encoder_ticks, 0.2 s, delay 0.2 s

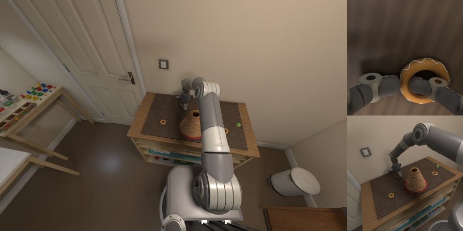R joints 2 69 11 58 -29 59 -6, 786 49 16, 6 0 -100, 100 1 6, 9, tips 0 -18 158, 30 124 157, 0 15 161, -30 124 157. Torso joints 860. Base. Camera 15 157 872, 61 0 -79, 0 -100 0
2066,2838,2174,2711,1717,2716,1983,9,0,-18,158,30,124,157,0,15,161,-30,124,157,860,0,0,2048

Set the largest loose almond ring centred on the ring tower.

2066,2837,2174,2713,1718,2714,1984,0,0,-15,157,30,117,163,0,9,158,-30,117,163,860,0,0,2048
